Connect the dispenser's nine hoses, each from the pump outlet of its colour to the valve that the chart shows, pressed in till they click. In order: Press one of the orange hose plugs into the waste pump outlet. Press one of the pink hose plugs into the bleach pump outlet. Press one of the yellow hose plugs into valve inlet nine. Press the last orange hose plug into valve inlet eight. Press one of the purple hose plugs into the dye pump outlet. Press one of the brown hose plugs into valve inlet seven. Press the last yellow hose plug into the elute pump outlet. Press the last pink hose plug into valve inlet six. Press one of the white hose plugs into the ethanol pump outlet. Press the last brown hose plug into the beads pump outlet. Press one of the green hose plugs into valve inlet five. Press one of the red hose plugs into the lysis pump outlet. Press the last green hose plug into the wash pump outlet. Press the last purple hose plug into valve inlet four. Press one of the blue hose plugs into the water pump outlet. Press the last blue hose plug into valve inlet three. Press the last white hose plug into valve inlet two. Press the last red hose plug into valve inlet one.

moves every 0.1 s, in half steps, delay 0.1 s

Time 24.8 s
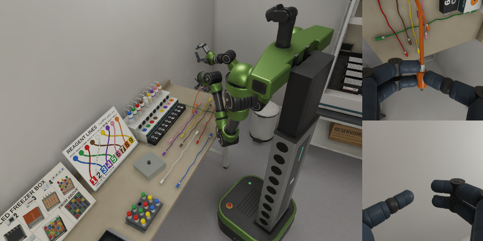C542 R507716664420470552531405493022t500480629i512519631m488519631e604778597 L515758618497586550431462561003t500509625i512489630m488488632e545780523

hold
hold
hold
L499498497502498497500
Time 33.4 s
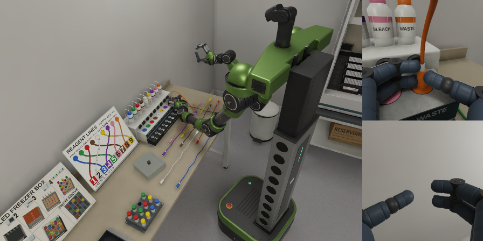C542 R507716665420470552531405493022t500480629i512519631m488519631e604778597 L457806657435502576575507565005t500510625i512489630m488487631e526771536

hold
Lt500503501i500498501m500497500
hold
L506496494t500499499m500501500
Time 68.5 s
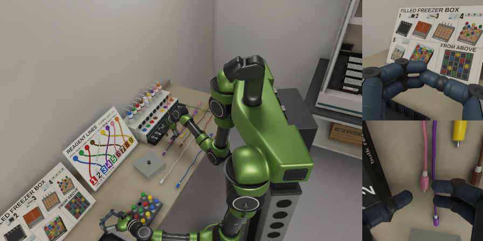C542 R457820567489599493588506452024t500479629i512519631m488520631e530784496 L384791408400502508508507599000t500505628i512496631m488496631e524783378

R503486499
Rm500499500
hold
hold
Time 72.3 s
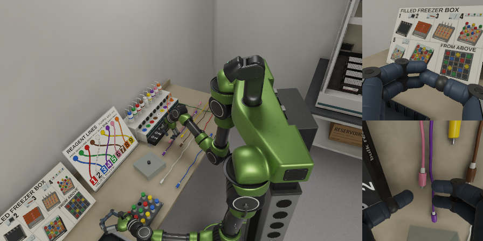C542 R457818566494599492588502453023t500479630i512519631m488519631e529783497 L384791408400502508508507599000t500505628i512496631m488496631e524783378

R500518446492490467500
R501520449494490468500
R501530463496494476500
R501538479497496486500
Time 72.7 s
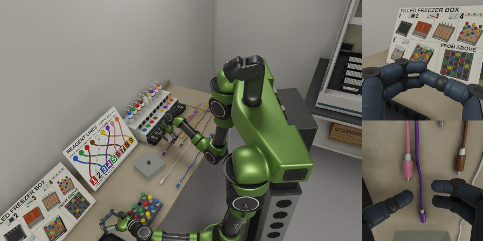C542 R457821558512598487589484458023t500479630i512519631m488519631e526783498 L384791408400502508508507599000t500505628i512496631m488496631e524783378

R502538492
R502532497
R504524498
R508516495
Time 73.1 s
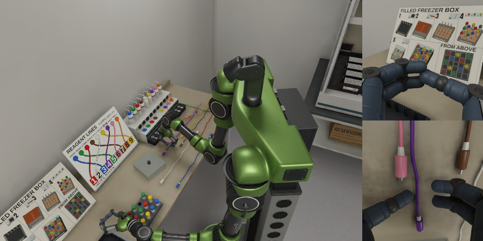C542 R457827555519597486589477460023t500479630i512519631m488519631e525783498 L384791408400502508508507599000t500505628i512496631m488496631e524783378

R514508492
R522502487
R529502483
R536502480
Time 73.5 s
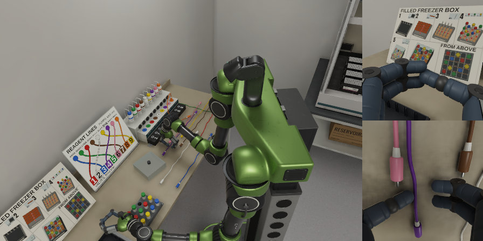C542 R459829554518597486589478460022t500480629i512519631m488519631e526783496 L384791408400502508508507599000t500505628i512496631m488496631e524783378

R539502479
R539500479
R531498484
R521494489
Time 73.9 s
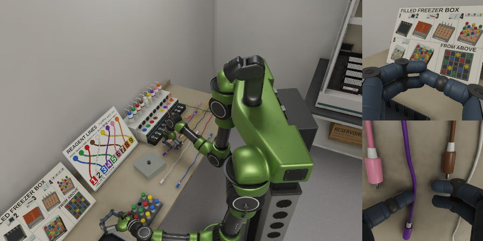C542 R464829551518597487589478460022t500480629i512519631m488519631e531784493 L384791408400502508508507599000t500505628i512496631m488496631e524783378

R507478500
R495464511
R487460525500502504500
R483466536501506510500
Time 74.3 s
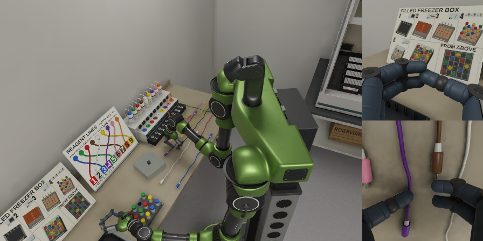C542 R466826551518597486589478460023t500480630i512519631m488519631e532784492 L384791408400502508508507599000t500505628i512496631m488496631e524783378

R480472544501508514500
R478474548502508515500
R479476546501508517500
R481476547501508517500
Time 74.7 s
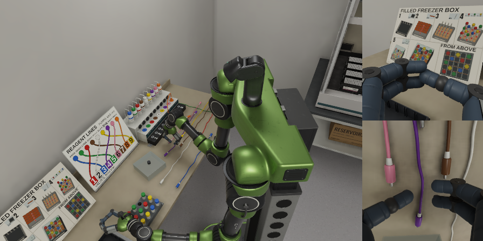C542 R462822557512598486589483457023t500480630i512519631m488519631e528784496 L384791408400502508508507599000t500505628i512496631m488496631e524783378

R481478547501508517500
R482478545502508515500
R486484534
hold
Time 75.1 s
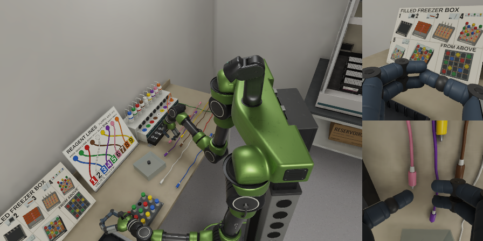C542 R459818565502599486588492453023t500480630i512519631m488519631e526783500 L384791408400502508508507599000t500505628i512496631m488496631e524783378

R499496506501502503500
R500496500
hold
hold
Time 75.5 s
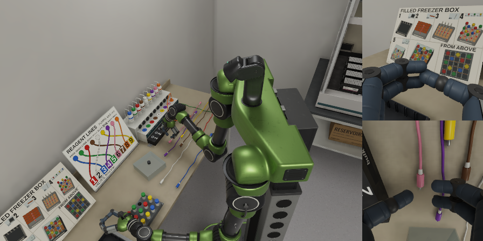C542 R458817567500599487587494451023t500480630i512519631m488519631e525783501 L384791408400502508508507599000t500505628i512496631m488496631e524783378

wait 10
R503504499
R503512499
R504526498
R504538498499498502500
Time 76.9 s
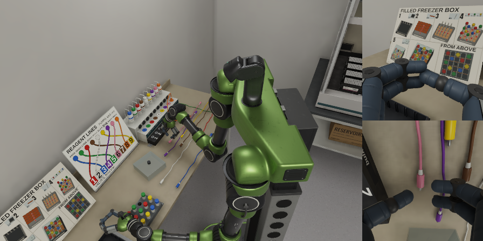C542 R458818567500599487587494451023t500480630i512519631m488519631e525783501 L384791408400502508508507599000t500505628i512496631m488496631e524783378

R504544498
R504546498
R501540498500500500500
R502536497
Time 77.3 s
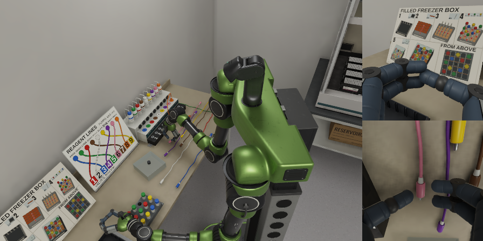C542 R458825567499599486588494452023t500480630i512519631m488519631e526783500 L384791408400502508508507599000t500505628i512496631m488496631e524783378

R501530498
R501526498
R501516498
hold
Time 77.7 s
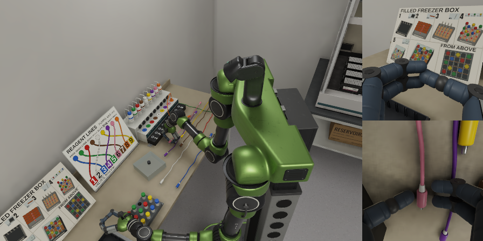C542 R458830567499599487588494452021t500481628i512519631m488519631e527783499 L384791408400502508508507599000t500505628i512496631m488496631e524783378

Rt500503501i500495500m500495500
hold
Ri500495500m500495500
Rt500503502i500495500m500495500
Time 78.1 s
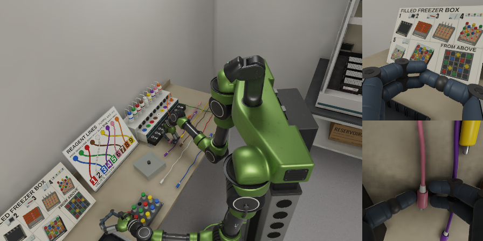C542 R457830567499599487588495452014t500484628i512516630m488515631e527783499 L384791408400502508508507599000t500505628i512496631m488496631e524783378

Ri500495501m500495500
Rt500503502m500495500
Rt500498501i500501500m500499499
Rt500508496i500494497m500492496
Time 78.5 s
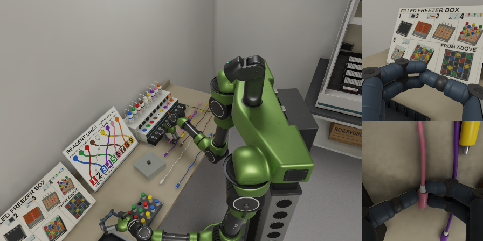C542 R457830567499599487588495452008t500486628i512512631m488512632e527783499 L384791408400502508508507599000t500505628i512496631m488496631e524783378

Rt500516489i500487492m500486491
Rt500521484i500482489m500481488
Ri500483490
Rt500518487
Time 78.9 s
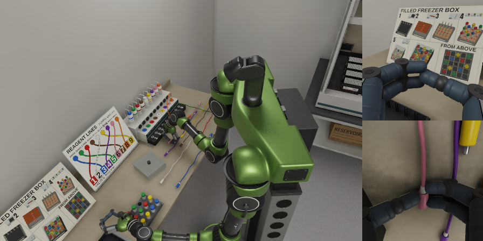C542 R458830567499599487587494452004t500489625i512511629m488511630e527783499 L384791408400502508508507599000t500505628i512496631m488496631e524783378

R503500499t500516489
R503490499t500516490
R503478499
R503466499
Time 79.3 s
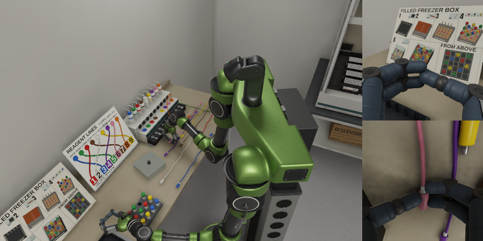C542 R458830567500599486587494452004t500491624i512511630m488512631e527783499 L384791408400502508508507599000t500505628i512496631m488496631e524783378

R503456499t500515491i500484490m500482488
R503452499t500512493i500487492m500485490
R501456498t500510495i500488493m500486491
R501464498
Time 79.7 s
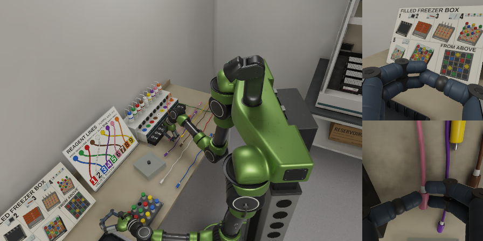C542 R458824567499599486587494452004t500491624i512511630m488512631e526783500 L384791408400502508508507599000t500505628i512496631m488496631e524783378

R501476498
hold
hold
hold
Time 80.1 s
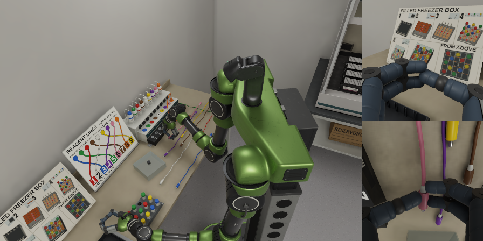C542 R458820567499599486587494452004t500490625i512511630m488512631e526783500 L384791408400502508508507599000t500505628i512496631m488496631e524783378

hold
hold
hold
hold
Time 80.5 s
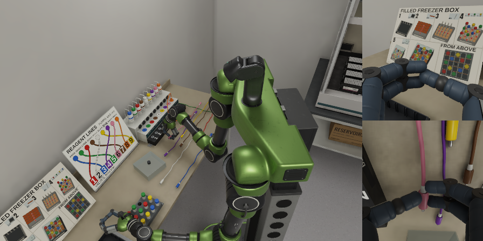C542 R458820567499599486587494452004t500490625i512511630m488512631e526783500 L384791408400502508508507599000t500505628i512496631m488496631e524783378

hold
R503488499
R503478499
R502458501502498501500
R501442503502496501500
R504430509508488502500
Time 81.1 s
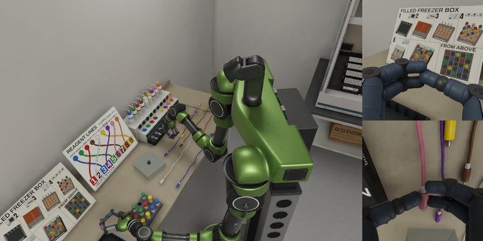C542 R458817567499599486588494452004t500490625i512511630m488512631e526783501 L384791408400502508508507599000t500505628i512496631m488496631e524783378

R506426518513478506500
R510432530523466509500
R513444541530454511500
R516458554541446513500
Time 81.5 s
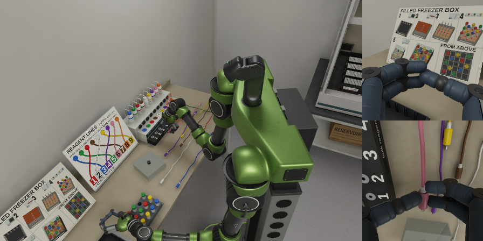C542 R458807570498600492592499461004t500490625i512511630m488512631e524782503 L384791408400502508508507599000t500505628i512496631m488496631e524783378

R517468561549440516500
R517476569555440517500
R516480570559440519500
R516482573561444518500
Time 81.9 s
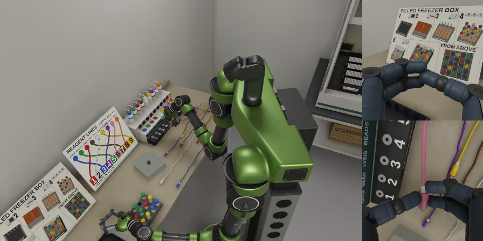C542 R460801580489598515599512493004t500490625i512511630m488512631e526782503 L384791408400502508508507599000t500505628i512496631m488496631e524783378

R516484573563448520500
R516484573565454521500
R518486574565458521500
R518488574566462522500
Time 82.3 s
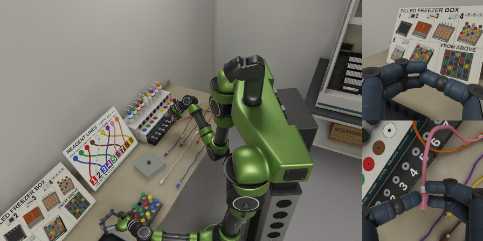C542 R462798592471587540594519527004t500490625i512511630m488512631e529783501 L384791408400502508508507599000t500505628i512496631m488496631e524783378

R518490574567468520500
R518490574567472520500
R518492574565478521500
R518492574565482521500
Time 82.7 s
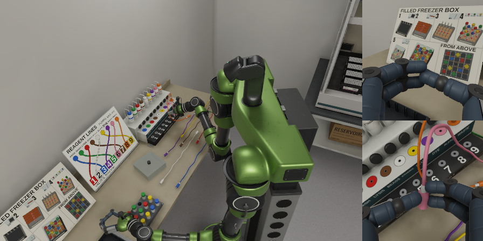C542 R464797605452564560585515551004t500490625i512511630m488512631e532783500 L384791408400502508508507599000t500505628i512496631m488496631e524783378

R517494576565486521500
R517496576566490519500
R515498575562494517500
R505500576557498514500
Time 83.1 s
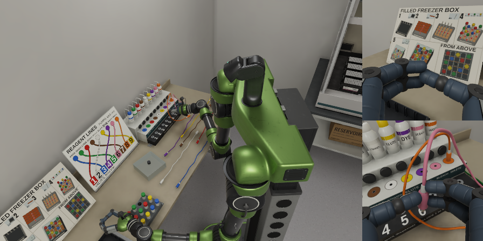C542 R466795617441535572578504562004t500490625i512511630m488512631e532783504 L384791408400502508508507599000t500505628i512496631m488496631e524783378

R495502574551500512500
R478506575539502509500
R462510575528502508500
R446514570517502503500t500512493i500487492m500485490
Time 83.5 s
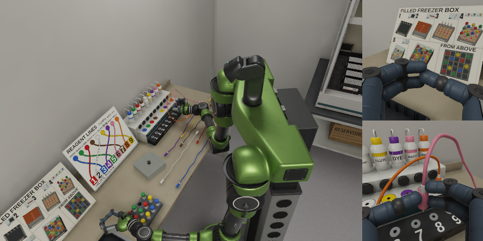C542 R466795630438508578578492562004t500490625i512511630m488512631e531781513 L384791408400502508508507599000t500505628i512496631m488496631e524783378

R440516564t500514492i500485491m500483489
R446516551t500516490i500483490m500482488
R456514539t500516489i500483489m500481487
R471512525
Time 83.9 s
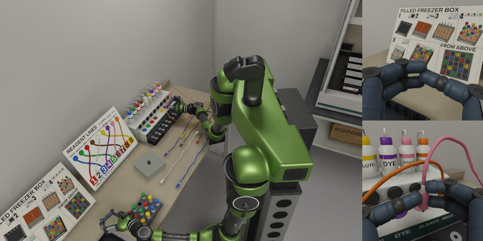C542 R457798641439501579578488561004t500491625i512511630m488512632e526776526 L384791408400502508508507599000t500505628i512496631m488496631e524783378

R483508513t500513492i500485491m500483489
R493504508t500511494i500487492m500485491
hold
hold
